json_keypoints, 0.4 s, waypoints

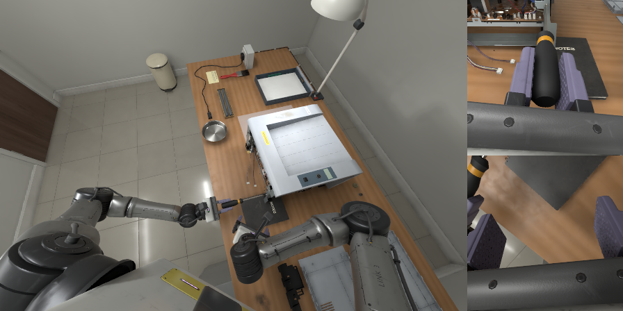R 233 -42 195, 47 -1 -88, -2 -100 0, 94. L 279 76 129, 62 -78 0, -77 -62 -14, 24. Base. Head 24 66. Camera 214 24 827, 37 17 -91, 41 -91 0
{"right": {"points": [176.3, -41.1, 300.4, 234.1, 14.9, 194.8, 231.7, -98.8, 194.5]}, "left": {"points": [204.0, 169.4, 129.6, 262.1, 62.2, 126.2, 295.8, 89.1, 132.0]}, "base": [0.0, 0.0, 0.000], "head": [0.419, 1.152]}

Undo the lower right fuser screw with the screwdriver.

{"right": {"points": [176.4, -40.9, 300.5, 234.3, 15.1, 194.9, 231.9, -98.6, 194.5]}, "left": {"points": [204.6, 169.9, 131.0, 276.0, 73.3, 121.9, 283.8, 79.6, 139.6]}, "base": [0.1, -0.1, 0.000], "head": [0.418, 1.151]}
